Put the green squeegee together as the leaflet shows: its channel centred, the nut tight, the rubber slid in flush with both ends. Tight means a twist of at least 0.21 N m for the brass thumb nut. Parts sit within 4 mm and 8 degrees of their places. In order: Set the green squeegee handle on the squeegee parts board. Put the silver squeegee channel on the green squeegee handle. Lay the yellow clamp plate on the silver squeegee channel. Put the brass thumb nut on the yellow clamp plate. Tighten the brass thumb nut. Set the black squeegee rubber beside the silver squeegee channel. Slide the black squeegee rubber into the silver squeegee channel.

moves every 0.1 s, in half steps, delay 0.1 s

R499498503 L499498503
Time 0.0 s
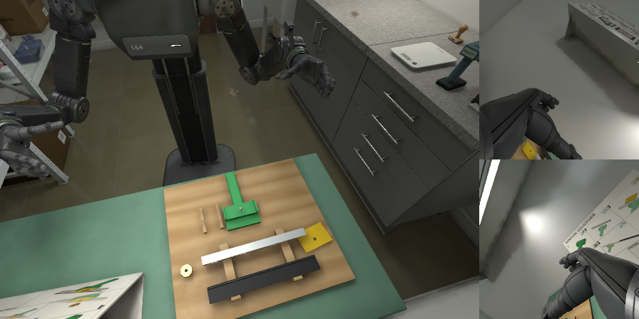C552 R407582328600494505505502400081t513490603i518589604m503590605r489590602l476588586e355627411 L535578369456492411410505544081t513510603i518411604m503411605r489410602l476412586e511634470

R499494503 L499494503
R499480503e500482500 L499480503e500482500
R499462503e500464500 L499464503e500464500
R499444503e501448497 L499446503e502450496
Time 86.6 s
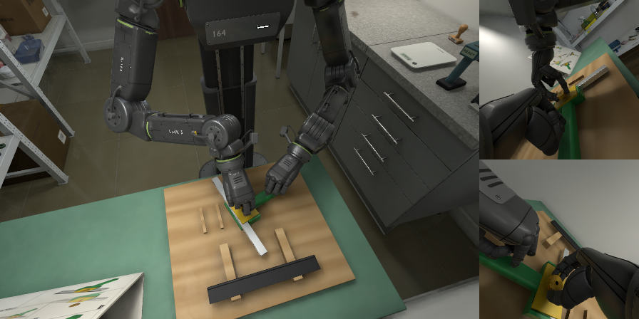C552 R500638324500600499538499407021t512521604i520555606m505554605r491536547l482535542e422607376 L517641335474593473565537567000t518463567i514456606m505464562r491466556l481467551e580612425

R500504500503444501500t500498500i500501500m500502500
R499504498503422501500t500498500i500502500m500502500
R496502498502410499500t500496500i500504500m500503500 Li496497500
R495502496502408499500t501496500i500507500m500507500r500498502l500499503
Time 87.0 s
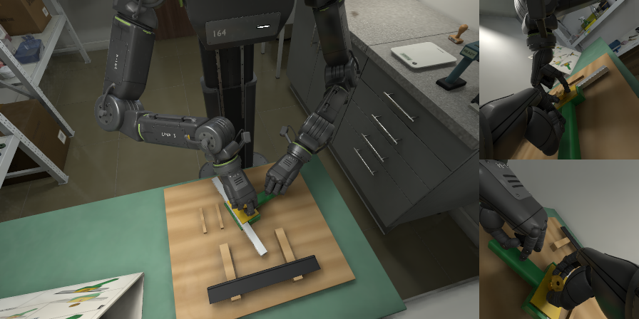C552 R500638325499600500561501420026t512519604i520557606m504558606r491536547l482535542e418603373 L517641335474593473564537567000t518463567i514455606m505464562r491466556l481467551e580612425

R497500495502406496500m501505500r500499503 Li497499500
R498500497503408498500i500503500r500498506l501498505
R498500497503410498500l500499502 Li497500500
R498500497502412499500r500500503l500500501
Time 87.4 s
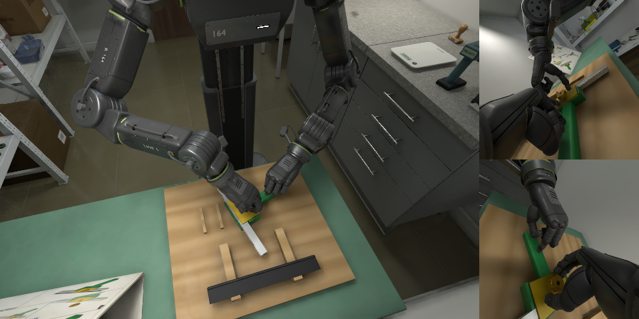C552 R500638325499600500593501464035t513515604i520563606m505563606r492534551l482534546e412594365 L517641335474593473564537567000t518463567i514456606m505464562r491466556l481467551e580612425

R500500496502410496500r500500502l500500501 Li497499500
R500500496502408496500r500500502 Li498501499
R501500497503406498500t500501500i500498500m500498500l501499503 Li498502499
R502500499502406499500t500505500i500494500m500494500e556468449 Li498501499
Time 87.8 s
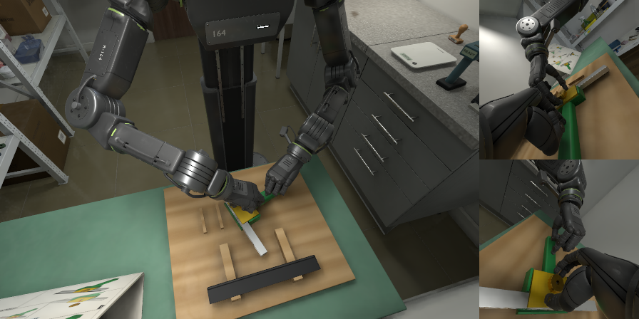C552 R500638325499600500599501516036t513515604i520563606m505563606r492534554l482533548e416590358 L516641335474593473564537567000t518463567i514456606m505464562r491466556l481467551e580612425

R502500499502406499500i500494500e558452441 Li498502499
R501498497502428499500t500505500i500493500m500494500e547450450
R498498497502458499500t500504500i500493500m500494500 Li499503499
R499500498501482502500t500499500i500493500m500494500e513478483
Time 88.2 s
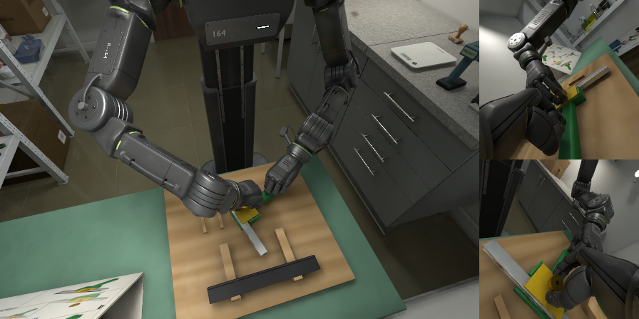C552 R500638325500600500577500564025t513519605i520557606m505557606r492534555l482533550e425583350 L516641335474593473564538567000t518463567i514457605m505464562r491466556l481467551e580612425

Rt500502500i500497499m500498499 Li499503499
R499502498501520502500t500508498i499495498m500497498r500500499l500500499e481482495
R498502497500554500500t501515496i499493497m500495497r500500497l500500498 Li499504498
R496500498500580500500t501517495i499492497m499494497
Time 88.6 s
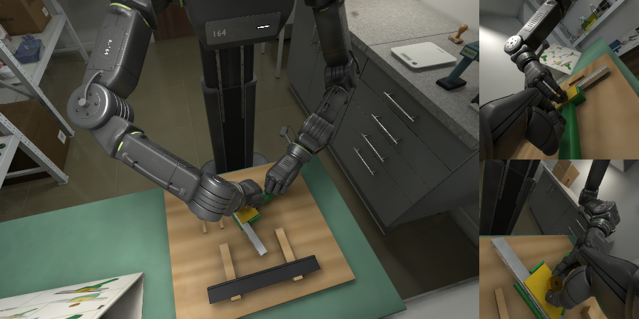C552 R500638325499600501573500568023t513519605i520554606m505554606r492534555l482533550e426580347 L516641335474593473564538567000t518463567i514457605m505464562r491466556l481467551e580612425

R497500499500592500500t502515496m499493497l501500498 Li500505498
R499500498500596500500r500500498l501501498 Li500507498
R499500498500596500500i498491498m500492497r500500498 Li501508497
R499500498499594498500r500500498l500500498 Li501508497
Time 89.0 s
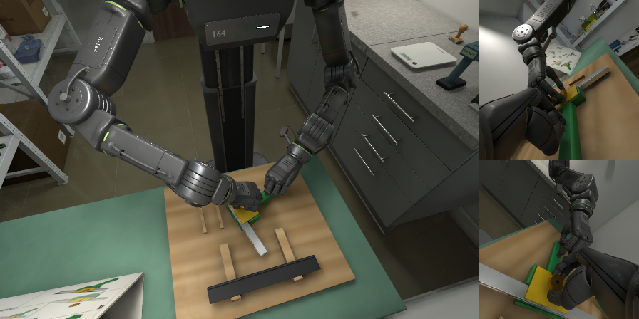C552 R500638325499600501597501525021t512521604i521555605m505555605r492534552l483533547e416579351 L516641334474593473564538567000t518463567i514457605m505464562r491466556l481467551e580612425

R500500500499590498500 Li501509496
R500500500499590498500r500500498l500500498 Li501507497
R500500500499590498500 Li501508497
R500500500499594498500
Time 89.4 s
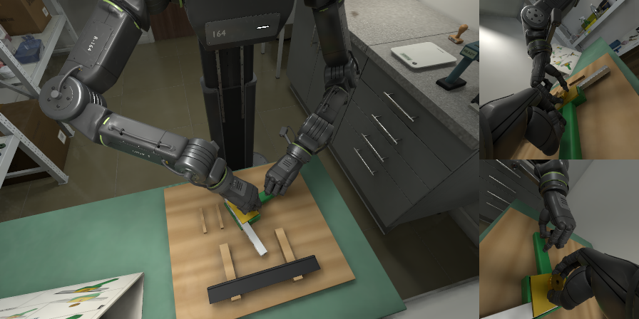C552 R500638325499600501596501472021t512521604i521555606m505555605r492534550l482533545e410581356 L516641334474593473564538567000t518463567i514458605m505464562r491466556l481467551e580612425

R500500500497596499500t504514497i498491497r500501498l500501499e516548528 Li501508497
R499500498498598501500e529544518 Li502510495
R499500498498598501500 Li502511495
R502500499498578501500
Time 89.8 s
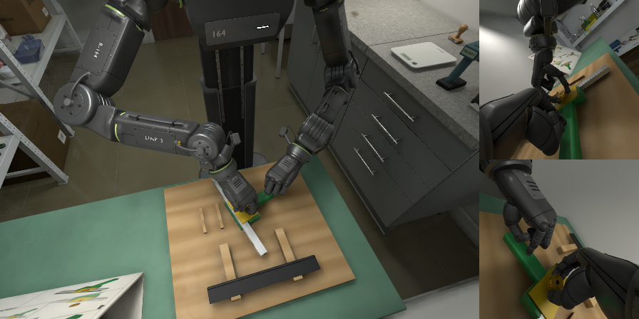C552 R500638325499600501567501426021t512522604i520555606m505555605r492534548l482534544e411588360 L516641334474593473564538567000t518463567i514458605m505464562r491466556l481467551e580612425

R502500499497548499500t502513497m500493498r500501500 Li502510496
R500500500499500498500t501506499i499496499m500497499
R500500500500454500500t501500500i500501500m500501500r500499500 Li502510495
R500500500500422500500t500499500i500502500r500499500 Li502511495
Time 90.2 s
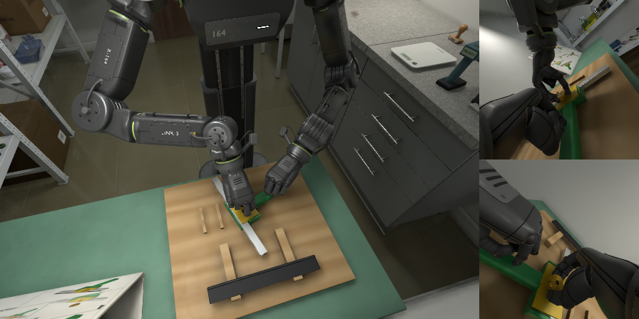C552 R500638324500600501540501408021t512521605i520555605m505555605r492535548l482534543e416593362 L516641334474593473564538567000t518463567i515458605m505464562r491466556l481467551e580612425

R500500500500408500500t500499500i500502500m500502500e463442475
R500498500501406497500t499498500i500502500m500502500 Li500513494
R499498498501406497500t500497500i500504500m500504500 Li496512494
R499498498501408497500t499495500i500507500m500506500r500500503l500499502 Li496511495
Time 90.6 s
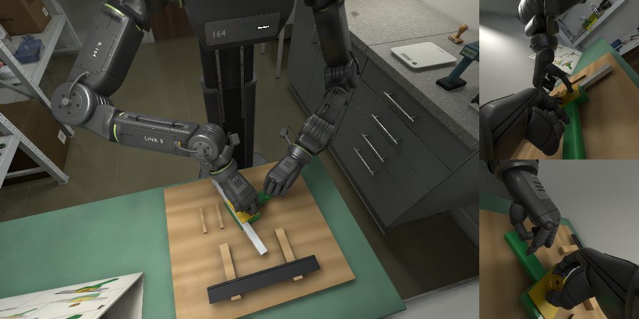C552 R500638325499600501579501439026t513518605i520557606m505557605r492534548l482534543e410585358 L516641333474593473564538567000t518463567i520461604m505464562r491466556l481467551e580612424

R501498497501410497500t500497500i500505500r500499503l500499504 Li500511495
R502498496502412499500t500499500r500500506 Li502512494
R504498495502410499500 Li503510495
R505498497502408499500l500500501
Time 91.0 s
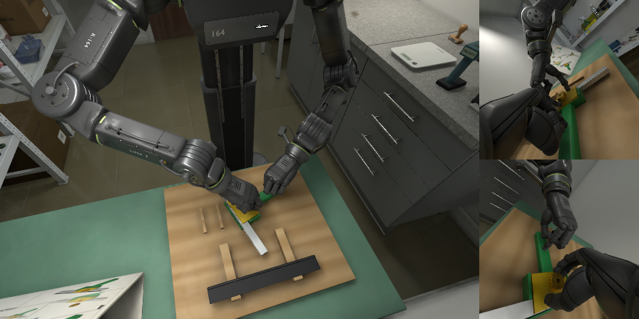C552 R499638325499600500599501488036t513515605i520563606m505563605r492533551l482533547e410577353 L515641335474593473564537567000t518463567i515463603m505464562r491466556l481467551e579612425

R506500499503406498500t500503500i500498500m500499500r500500502l501500503 Li502508496
R506500499503404498500t500506500i500494500m500495500
R506498499502404499500
R503498498502424499500t500505500i500494500m500495500
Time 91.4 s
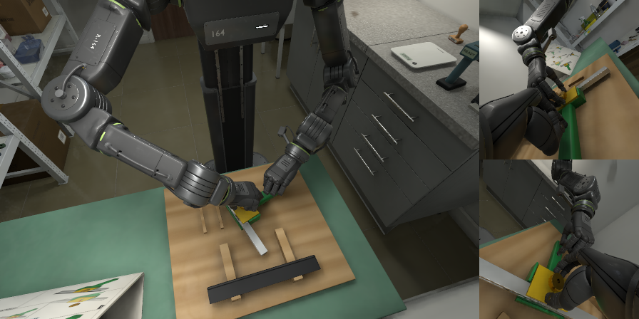C552 R499638325500600501591500542031t513518605i520561606m505562605r492534555l482533550e419577348 L515641335474593473564537567000t518463567i515463603m505464562r491466556l481467551e579612425

R504500500500456500500t500505500i500498500m500495500 Li502508496
R502500499500482500500t500505500m500495500
Rt500503499i499496499m500498499 Li502508496
R502502499501520502500t500509497i499493498m500496498r500500498l500500498
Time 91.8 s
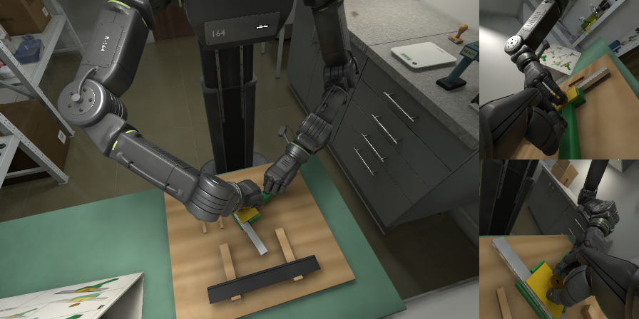C552 R500638325500600501572499570023t513522605i520558606m505557606r492534555l483533550e426577346 L515641335474593473564537567000t518463567i515463603m505464562r491466556l481467551e579612425

R503502498501552502500t501513496i499491498m500494497
R503502498499580503500r500500497l500500498e439494519 Li502507496
R501500497498592501500t502513496l500500498
R502500499502484499500t501514496m500494498r500500498 L502500499500500500500
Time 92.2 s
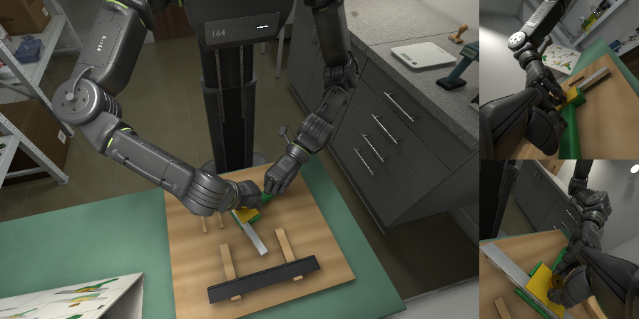C552 R500638325499600501586500551021t513523604i521556606m505556605r492534553l482533548e421577348 L516641334474593473564537567000t518463567i515463603m505464562r491466556l481467551e579612425

Ri498492498r500500498l500500498
Ri498491497m500492497r500500498 Li501508497
Rr500500498l500500498 Li502505498
hold
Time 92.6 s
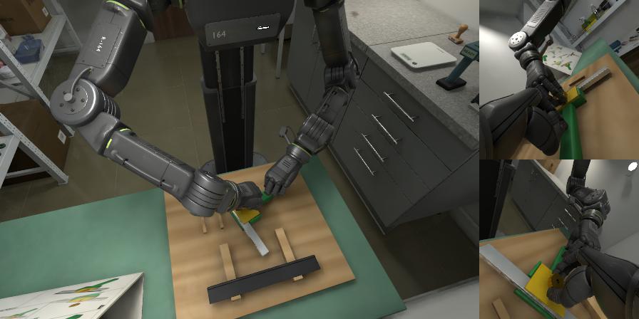C552 R500638324500600502583499556020t514523604i520556606m505556605r492534551l482533546e422577347 L516640334474593473564538567000t518463567i516468601m505464562r491466556l481467551e579612425

R498500504498500501500m500494498r500500498l500501498 Li502505497
L500498504i502503498
L502494503i501502499
Rr499501499l500501499 L508490507502496499500i500500501
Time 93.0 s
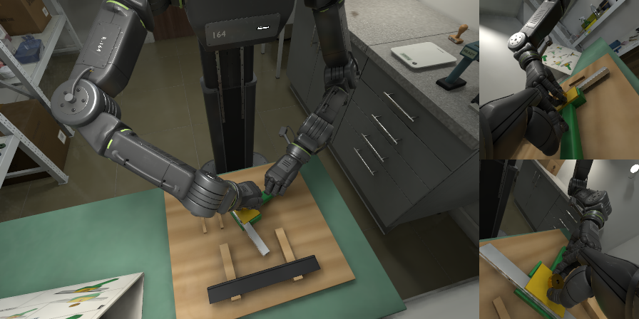C552 R500638324499600501582500557020t513523604i520556605m505556605r492534549l482534544e422576347 L516640334474593473564537567000t518463567i517471599m505464562r491466556l481467551e579612425

L513492511501494497500i498493504
R499500503t499509498i499494499m500496499 L515498514501492497500i499493503
Rr500501499 L513506515501494497500i499497501
L508512509i500499501
